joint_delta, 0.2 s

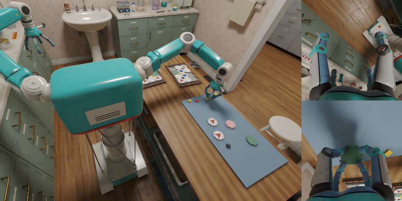R joints 98 94 108 87 70 74 -10, -142 -705 79, 0 1 -100, 84 55 0, 43, tips 0 -27 123, 29 0 123, 0 29 123, -30 0 123. L joints 119 66 -93 83 -62 97 -49, 498 282 274, 0 0 -100, 0 -100 0, 126, tips 0 73 123, 73 0 123, 0 -73 123, -73 0 123. Torso joints 341. Base. Camera -598 11 768, 60 -32 -74, -41 -91 6

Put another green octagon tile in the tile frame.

R513421504533507498539485t500522489i467500482m500468483r532500483 B500500500
